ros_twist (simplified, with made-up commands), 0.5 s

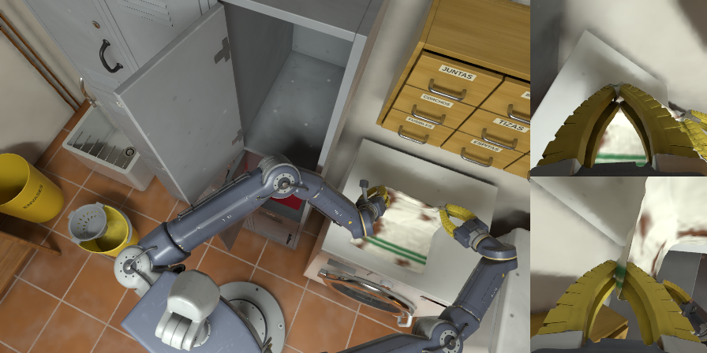R 819 -402 1021, 44 73 -52, -89 40 -20, 0. L 742 -181 1023, 84 -1 -54, 40 -67 62, 0. Camera 132 -128 2229, 31 25 -92, 60 -80 -1

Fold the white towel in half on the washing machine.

right_twist: {linear: {x: 0.011, y: 0.003, z: -0.010}, angular: {x: -0.03, y: -0.02, z: 0.01}}
right_gripper: {position: 0.000}
left_twist: {linear: {x: 0.013, y: 0.004, z: -0.012}, angular: {x: 0.00, y: -0.02, z: 0.07}}
left_gripper: {position: 0.000}
